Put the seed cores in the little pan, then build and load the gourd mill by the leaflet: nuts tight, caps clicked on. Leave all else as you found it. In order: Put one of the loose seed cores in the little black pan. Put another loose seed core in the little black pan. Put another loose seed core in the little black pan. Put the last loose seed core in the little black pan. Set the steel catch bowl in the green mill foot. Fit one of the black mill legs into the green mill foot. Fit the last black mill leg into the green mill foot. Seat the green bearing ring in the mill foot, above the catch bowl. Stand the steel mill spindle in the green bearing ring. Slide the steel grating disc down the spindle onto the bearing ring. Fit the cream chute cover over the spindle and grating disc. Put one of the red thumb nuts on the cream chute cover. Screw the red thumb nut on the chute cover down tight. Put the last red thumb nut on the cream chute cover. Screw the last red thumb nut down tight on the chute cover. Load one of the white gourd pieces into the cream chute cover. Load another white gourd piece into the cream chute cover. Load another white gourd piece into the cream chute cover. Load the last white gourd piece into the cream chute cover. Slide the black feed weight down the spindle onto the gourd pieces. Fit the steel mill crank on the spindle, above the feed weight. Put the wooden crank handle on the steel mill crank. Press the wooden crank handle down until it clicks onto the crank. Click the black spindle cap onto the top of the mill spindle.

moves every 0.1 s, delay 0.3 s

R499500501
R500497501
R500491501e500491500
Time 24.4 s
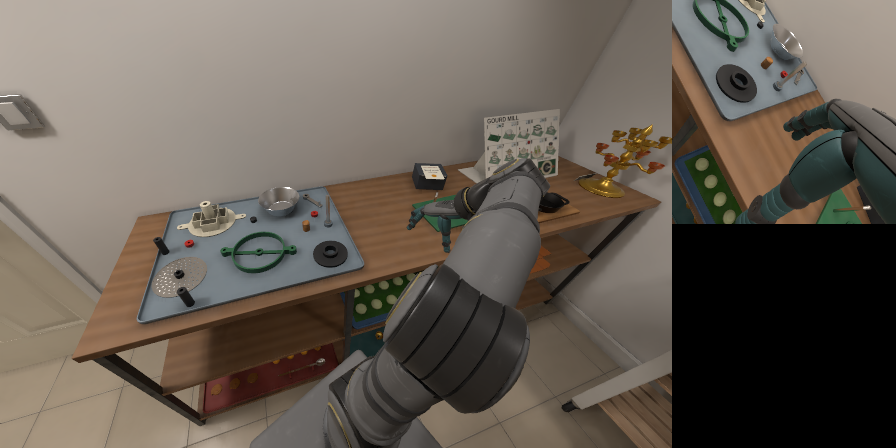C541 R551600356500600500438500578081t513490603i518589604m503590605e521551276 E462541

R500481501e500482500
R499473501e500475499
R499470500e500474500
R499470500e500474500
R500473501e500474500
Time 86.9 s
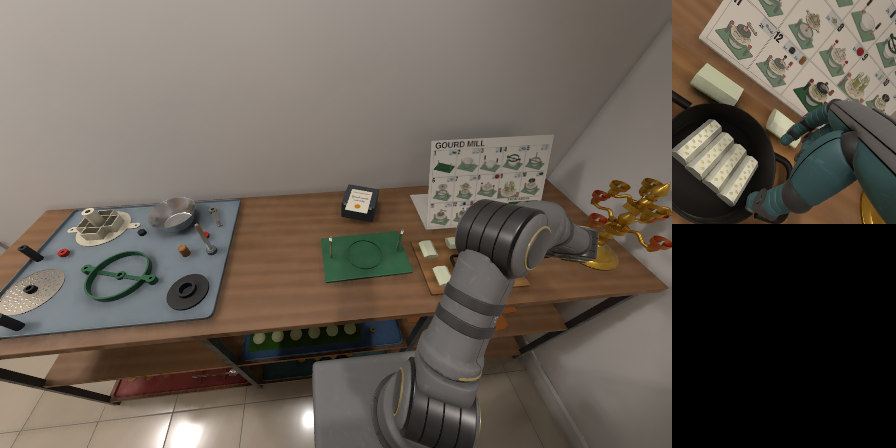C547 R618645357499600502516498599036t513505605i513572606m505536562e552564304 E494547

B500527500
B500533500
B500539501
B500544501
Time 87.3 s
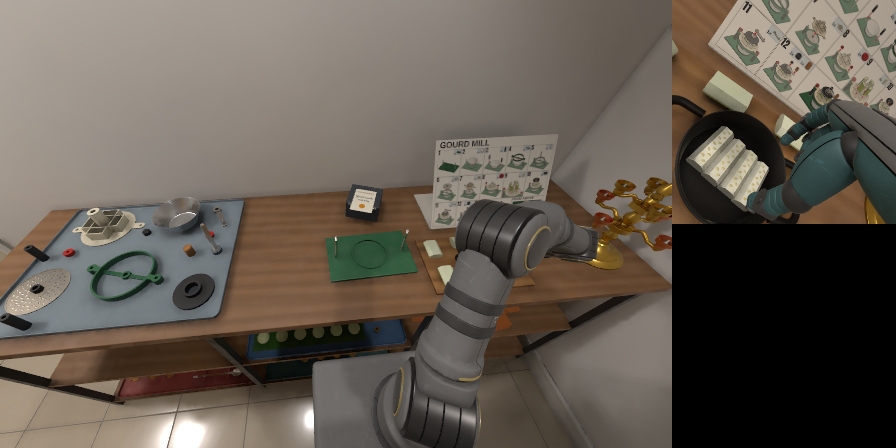C547 R618645357499600502516498599036t513505605i513572606m505536562e552564304 E494547

B500549500
B500554500
B500558500
B500562500
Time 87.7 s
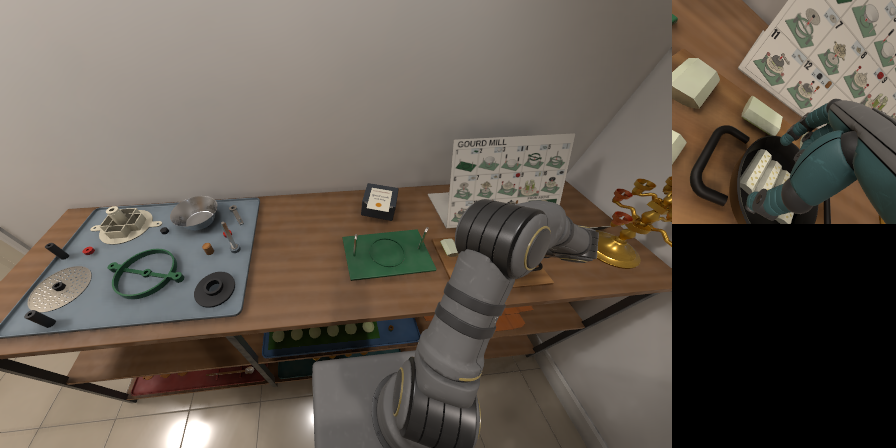C547 R618645357499600502516498599036t513505605i513572606m505536562e552564304 E494547

B500566501
B500569501
B500571500
B500573500
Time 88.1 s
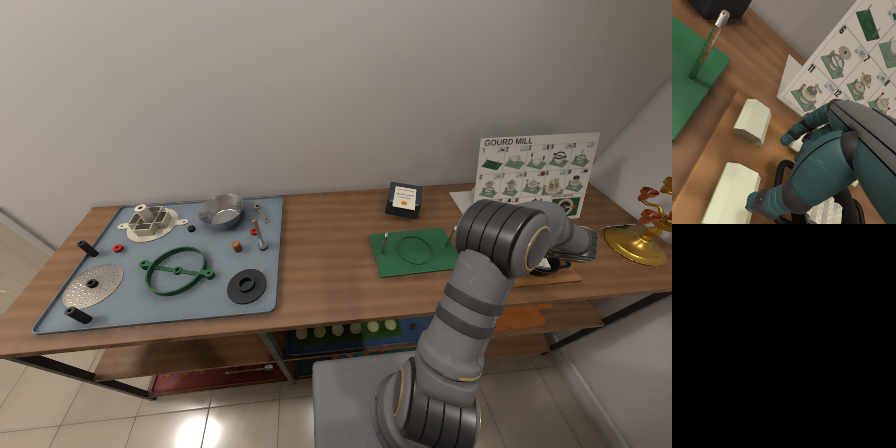C547 R618645357499600502516498599036t513505605i513572606m505536562e552564304 E494547

B500575501
B500577501
B500577500
B500577500
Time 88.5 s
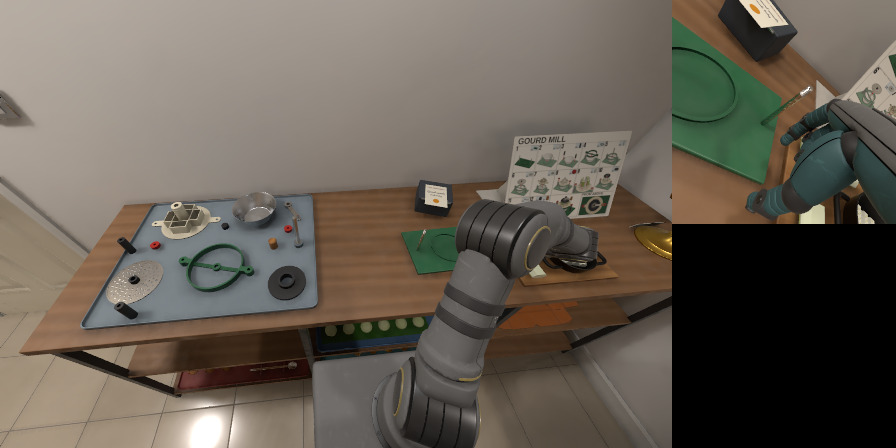C547 R618645357499600502516498599036t513505605i513572606m505536562e552564304 E494547

R500500500 B500576501
B500576501
B500574500
B500572500
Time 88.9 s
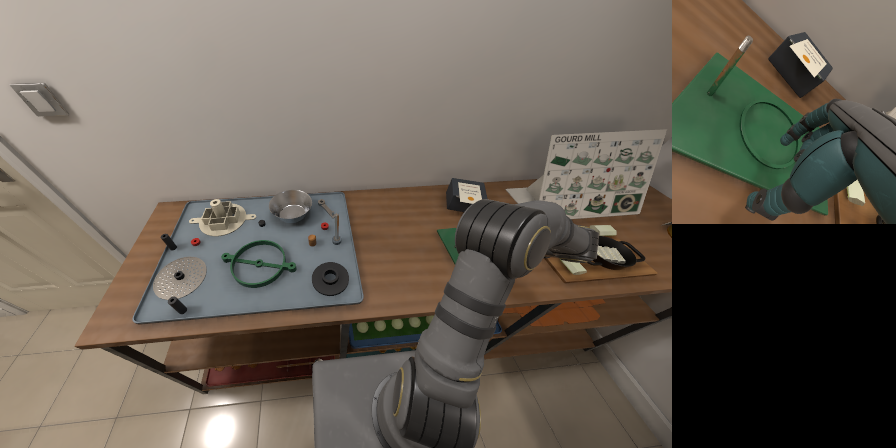C547 R618645357499600502516498599036t513505605i513572606m505536562e552564304 E494547

B500569501
B500567501
B500563500
B500559500
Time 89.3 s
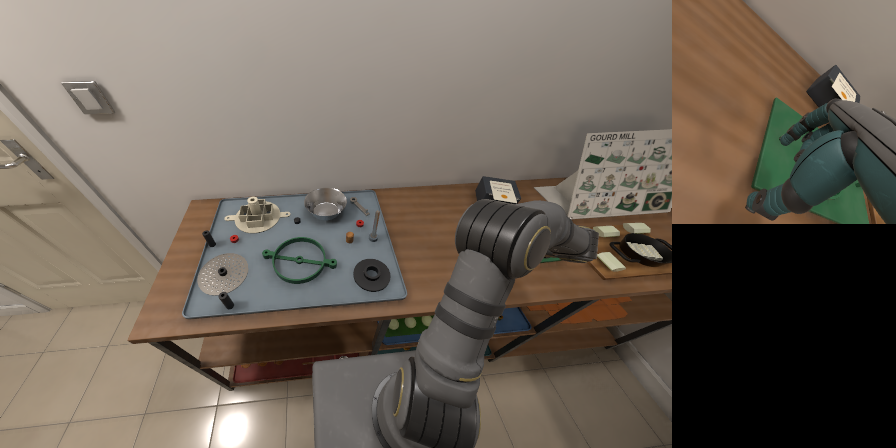C547 R618645357499600502516498599036t513505605i513572606m505536562e552564304 E494547

B500555500
B500550500
B500545500
B500540501
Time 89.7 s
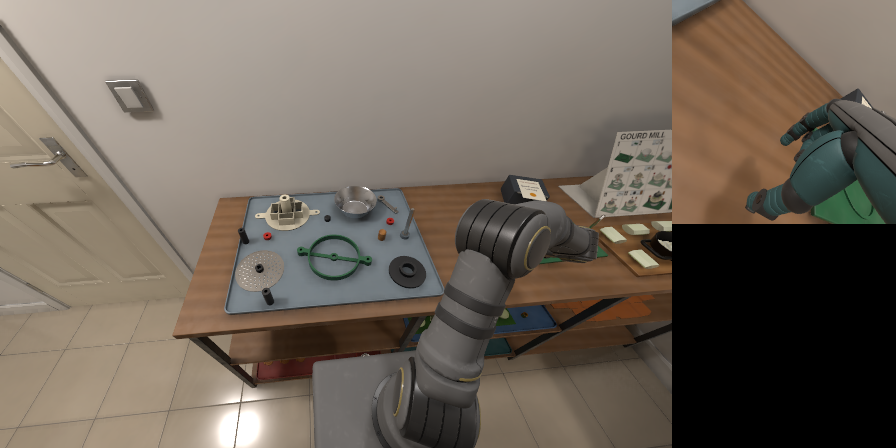C547 R618645357499600502516498599036t513505605i513572606m505536562e552564304 E494547

B500534501
B501528500
B501522500
B500517500
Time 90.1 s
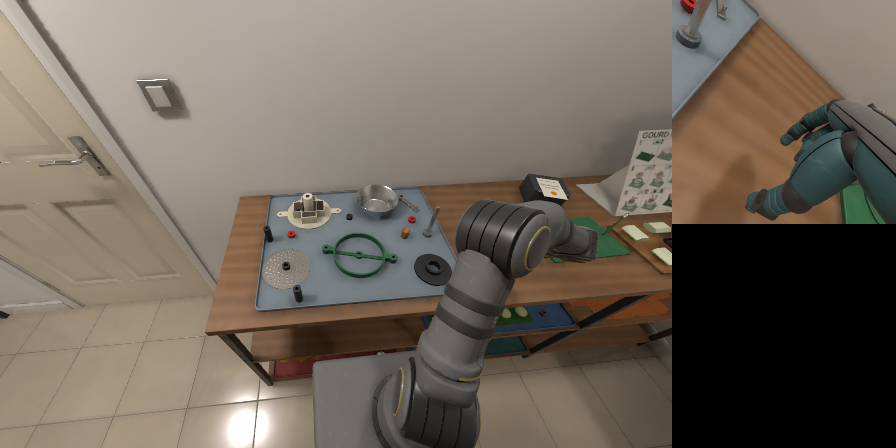C547 R618645357499600502516498599036t513505605i513572606m505536562e552564304 E494547

B499510500
hold
hold
hold
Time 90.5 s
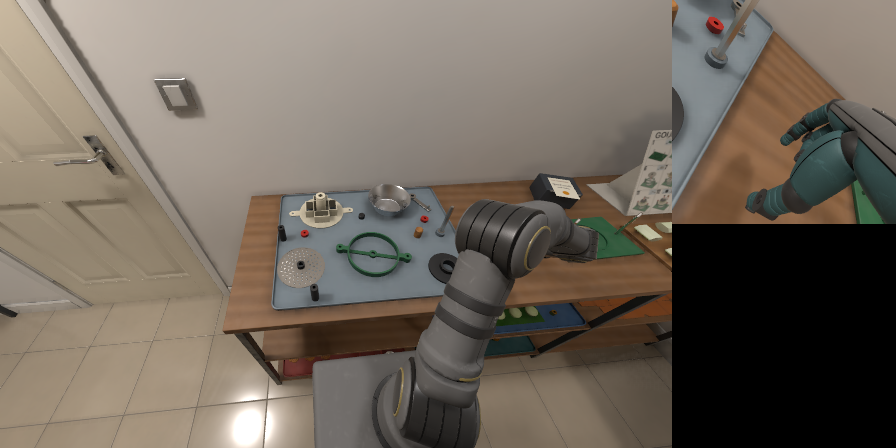C547 R618645357499600502516498599036t513505605i513572606m505536562e552564304 E494547

hold
hold
Ri500502500m500500501
Rt500496500i502506500m499501511
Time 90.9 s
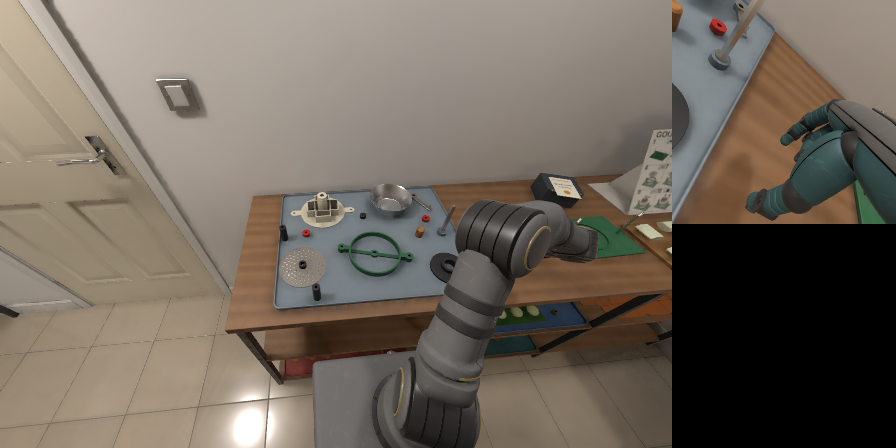C547 R618645357499600502516498599036t513505605i513572606m505536562e552564304 E494547

Rt500490500i504510500m499510529
Rt500486499i505511500m499536540
Rt500488499i505511499m501547531
Rm501543514
Rt500497499m501525502
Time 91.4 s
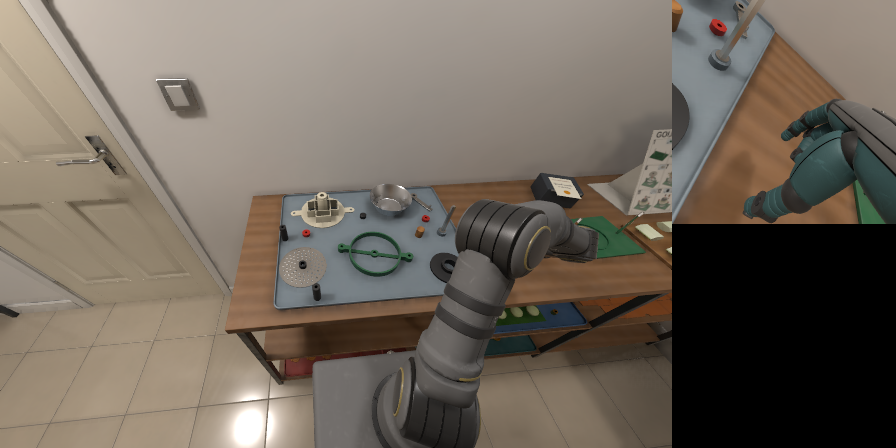C547 R618645357499600502516498599048t513499605i515580606m504539582e552564304 E494547

hold
Ri501501500
Rt500502501i501499500m500500499
R491500501502498500500t500511501i500494501m500494500
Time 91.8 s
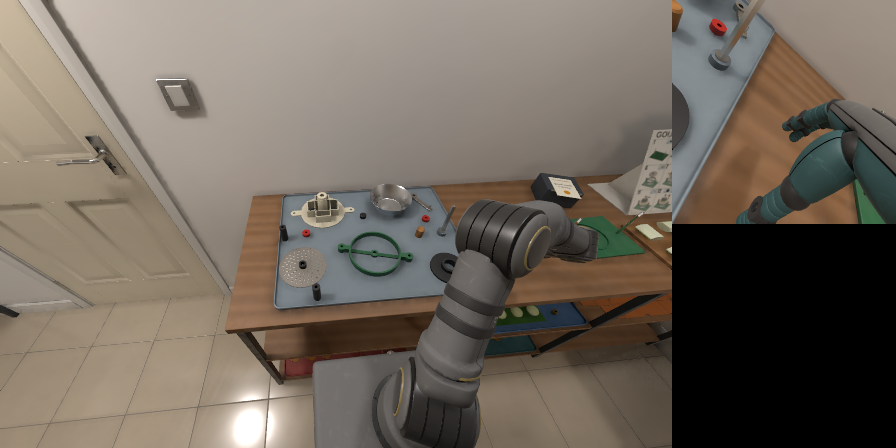C547 R618645357499600502516498599081t513490603i519588605m505587606e552564304 E494547

R476500503504496499500t500516501i500489501m500488500
R458499505507492499500t500511500i500487500m500487500
R444499507509490499500t501508500i500489500m500488500
R438500511511488499500i500489500m500488500
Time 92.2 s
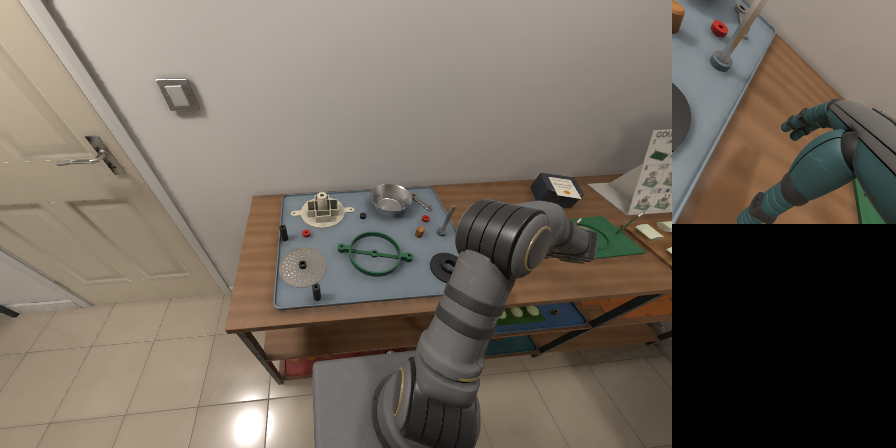C547 R616645357499600504515497599079t512494604i520585605m505586605e552564304 E494547

R436500515511487500500t500502498i500488500m500488500
R439501523511487500500t500507499i500488500m500488500
R442501530511487500500t500511500i500489500m500489500
R447501538511488501500t500512500i500495500m500495500
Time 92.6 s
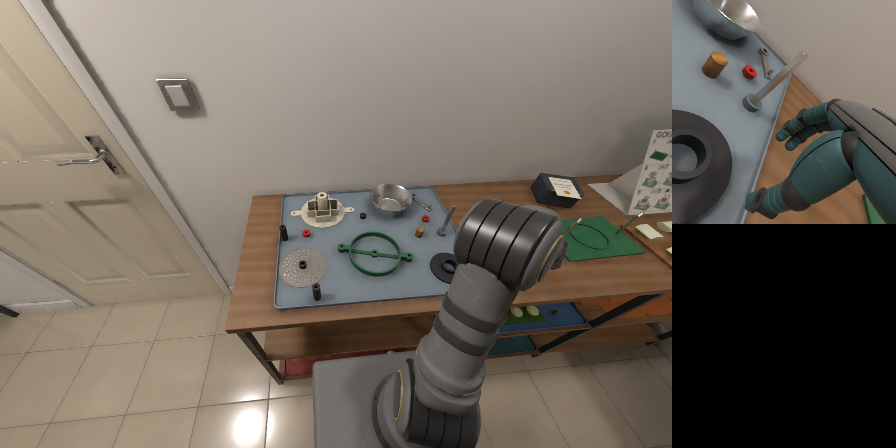C547 R598645360499599515503485599052t513505605i520570606m505570605e547557296 E494547

R451500544511488502500t500511500i500496500m500496500
R457500549511488502500t500501500i500497500
R461501553510489502500t500504499i500495499m500495499
R466501556510490502500t500503500i500499500m500499500
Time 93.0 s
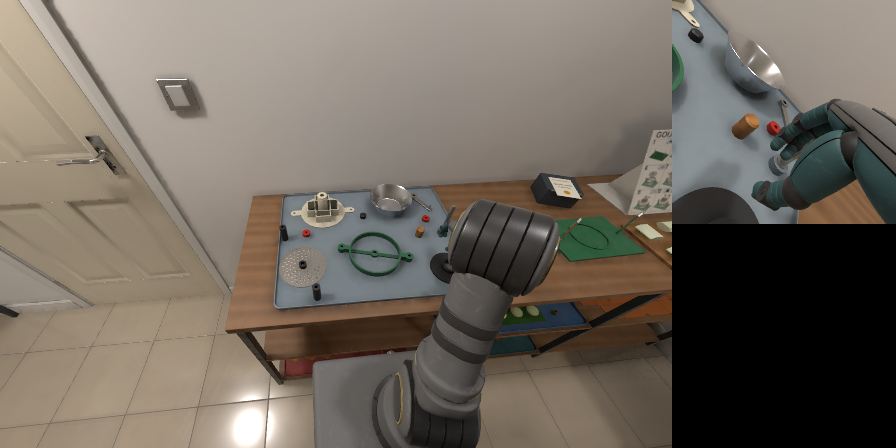C547 R578645371496596527488473595030t513516604i520558606m505559605e543555294 E494547

R468502558509490502500t500503500i500499500m500499500e495524534
R472502555509491502500t500506499i500498499m500498499
R475502548508492502500t499500500i500501500m500501500
R483501534506494502500t499500500i500502500
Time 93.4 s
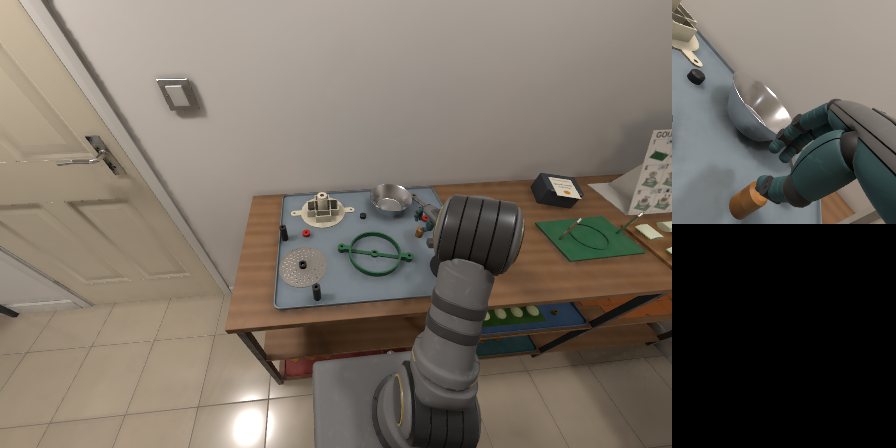C547 R564645390490592537477461589022t513520604i520555605m505556605e542560302 E494547

R490500519t500499501
hold
hold
R501499500
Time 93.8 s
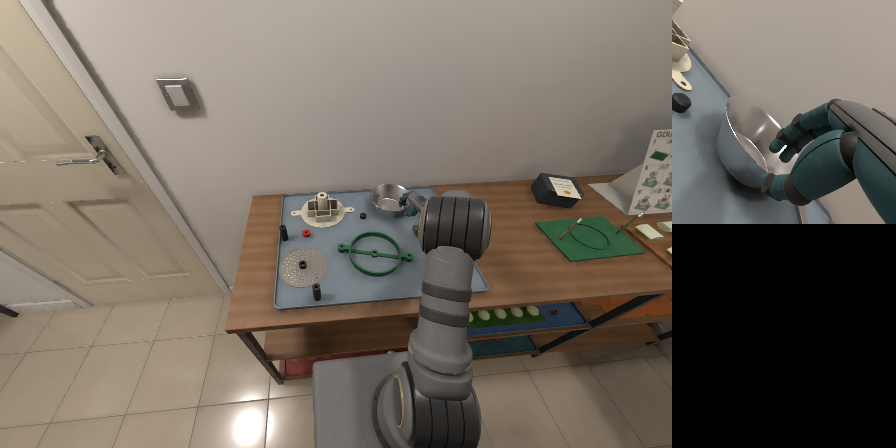C547 R556646405484589543469454583021t512522604i520556605m505556605e541568312 E494547

hold
hold
hold
R501499500
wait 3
R500508505
R499516510500501499500
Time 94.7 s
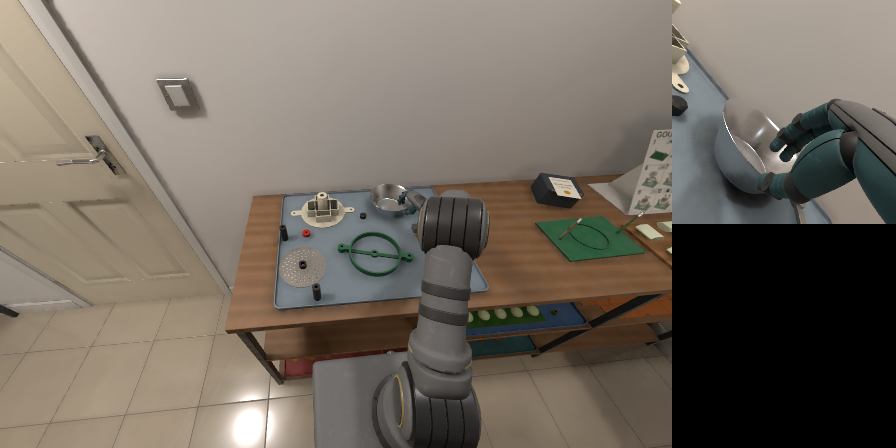C547 R556645406483588544469453583022t513522605i520557605m505557605e541569313 E494547

R498522513
R497522512t500504500i500498500m500498500
R497516508500500500500t500506500i500496500m500495500
R499509504t500506500i500496500
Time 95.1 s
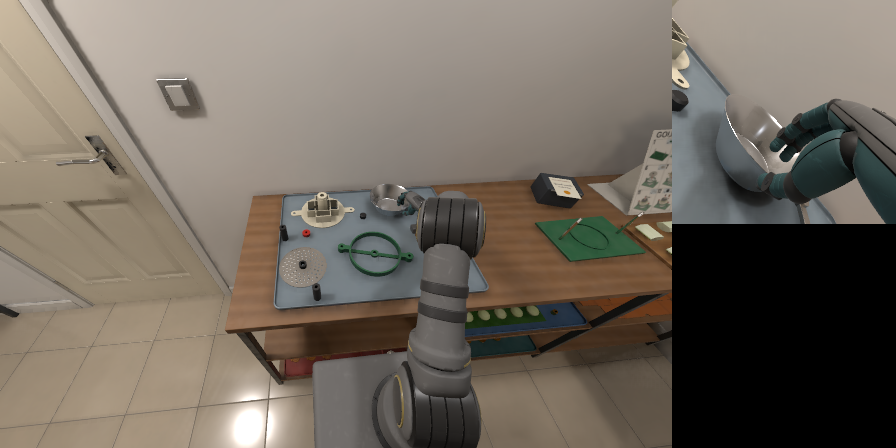C547 R556649408484588544469453583022t513522605i520557605m505557605e541570314 E494547

Rt500506500i500495500m500495500
Rt500505500i500495500m500495500
Rt500505500i500495500m500495500
Rt500505500i500495500m500495500
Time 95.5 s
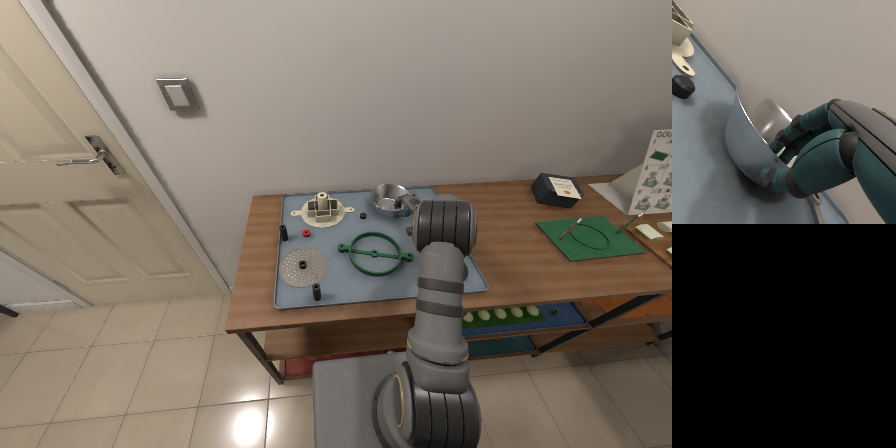C547 R555654410484588544469453583012t513527605i520553605m505552605e541575318 E494547

Rt500506500i500495500m500495500
Ri500495500m500495500
Rt500503499i500498500m500499500
Rt501516493i498494497m499493496
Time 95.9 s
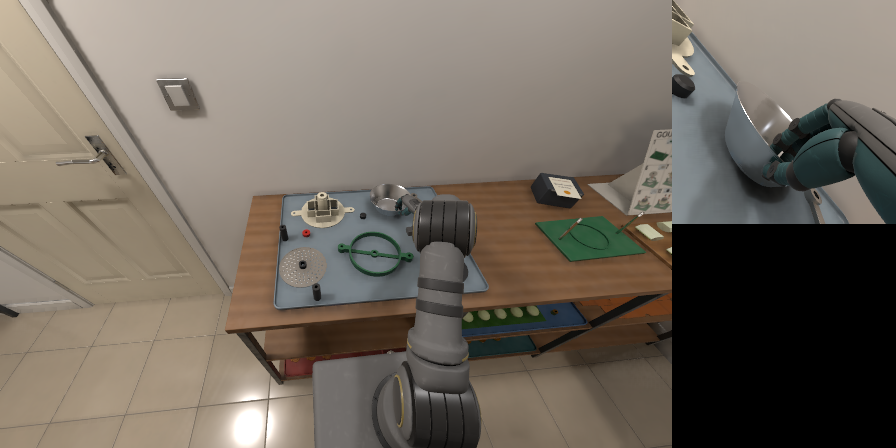C547 R555654411484588544469453583002t513533605i520547605m505547605e541575318 E494547

Rt503529485i497488494m499487492
Rt505536478i496483491m498483489
Rt506534478m500483489
R499500500t506535478
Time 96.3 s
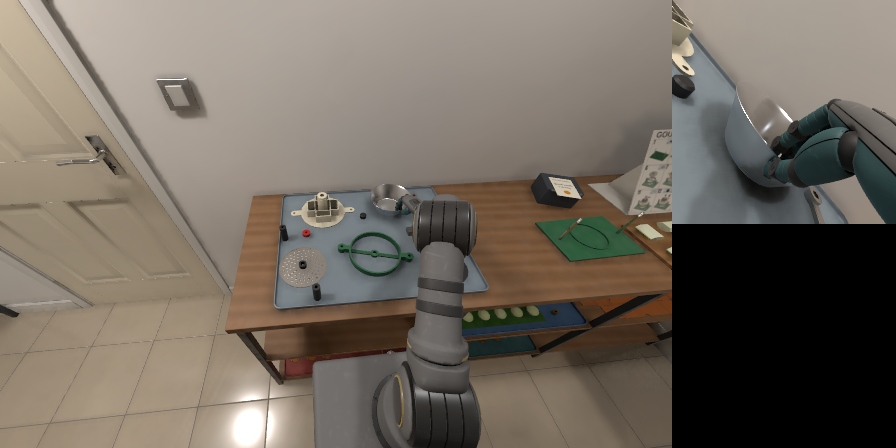C547 R555654410484588544469453583000t513535605i520545605m505546606e541575318 E494547

Rt506534479i497483491
hold
hold
R500499500505500502500
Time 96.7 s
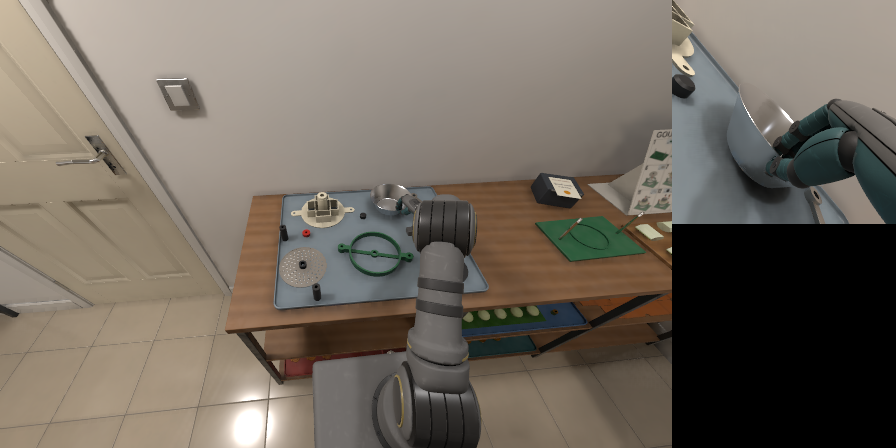C547 R555654410484588544469453583000t512536604i519545605m505545605e541575318 E494547

R500498499510500504500
R501498498516500506500
R502497498519500507500
R502492498519500506500
R502484498517500505500
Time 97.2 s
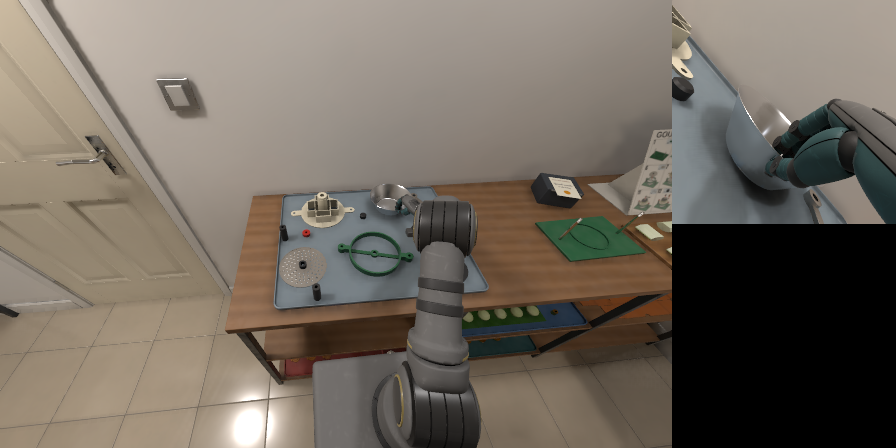C547 R554654411483586548470449580000t513536604i519545605m505545605e542575318 E494547

R501468494511500504500
R501454490t504532480i496481490
R501443486
R501440484
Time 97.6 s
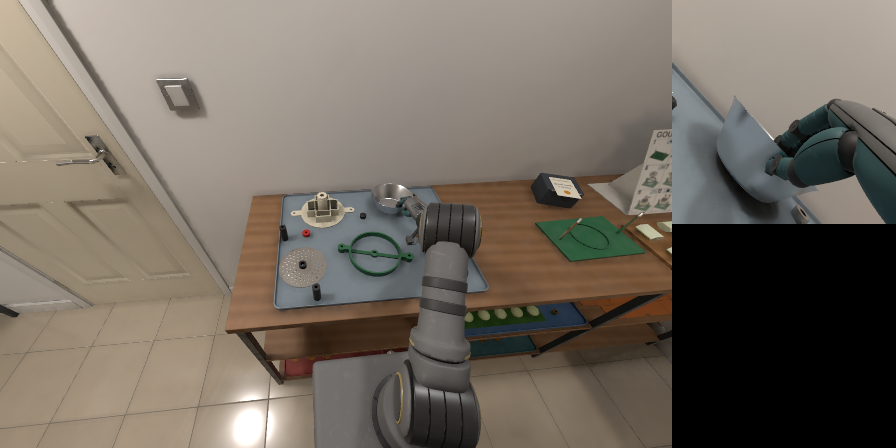C547 R555651410477572565474431568000t513537604i519546605m505545605e545578319 E494547

R502444485
R502453487
R501470492
hold
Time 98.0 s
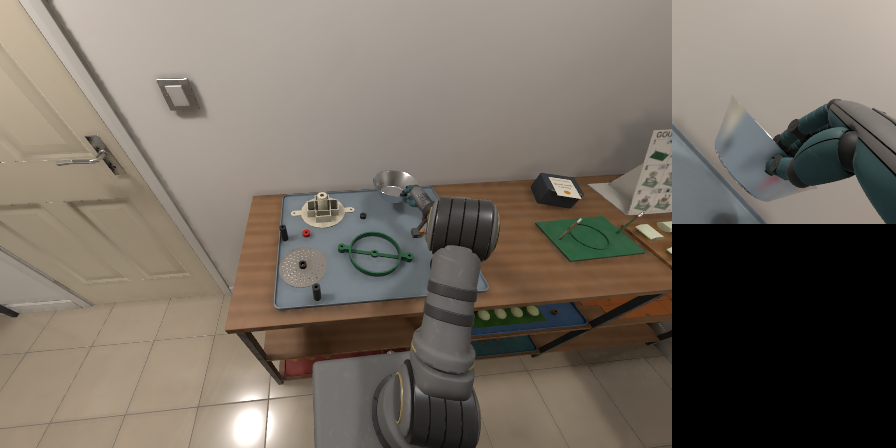C547 R555633406476569568476427564000t513537604i521546605m505546605e544567311 E494547

Rm499482488
hold
hold
hold
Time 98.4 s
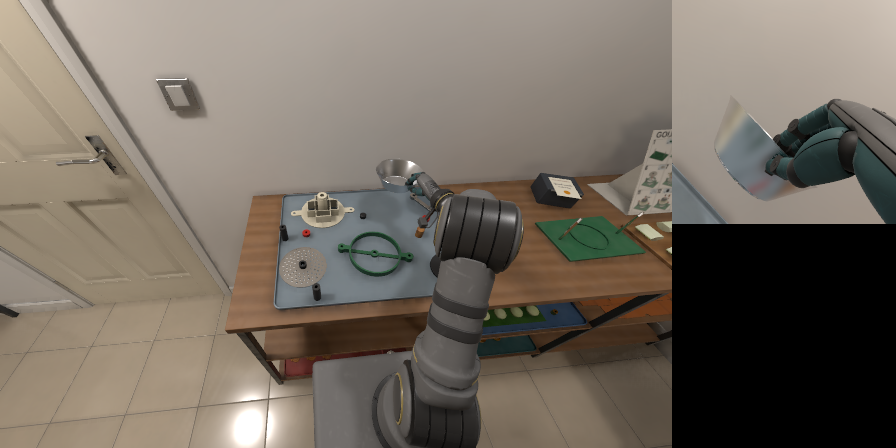C547 R555621403475569568476427564000t513537604i521546605m505546605e542561303 E494547

B500496500
B499490500
R502499500 B498482500
B497474500
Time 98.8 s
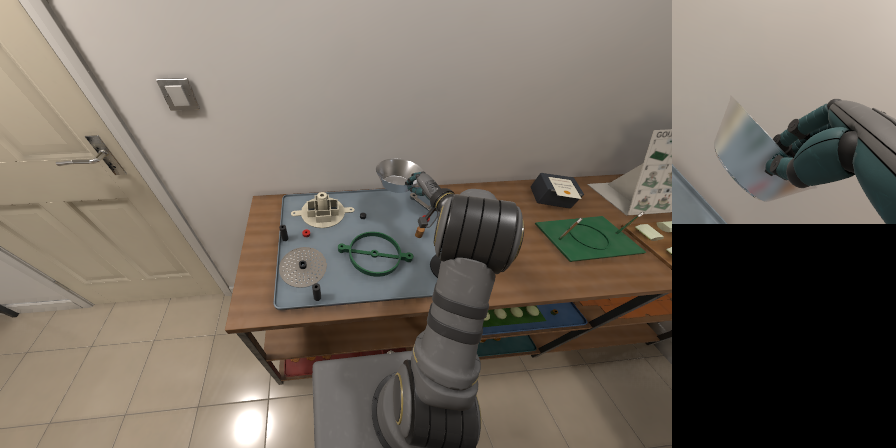C547 R555621403475569568476427564000t513537604i521546605m505546605e542561303 E494547

B496467500
B496460499
B495454499
B494448500
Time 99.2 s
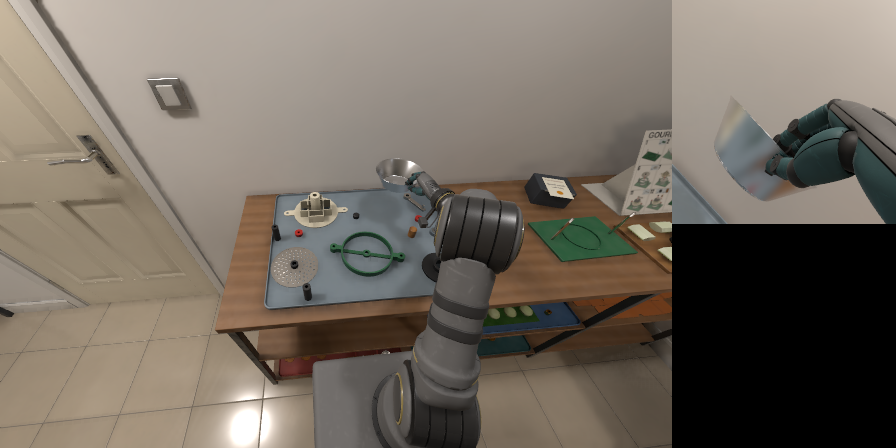C547 R556621403475569568476427564000t513537604i521546605m505546605e541560303 E494547

B494443500
B494438499
B493433499
B492430499
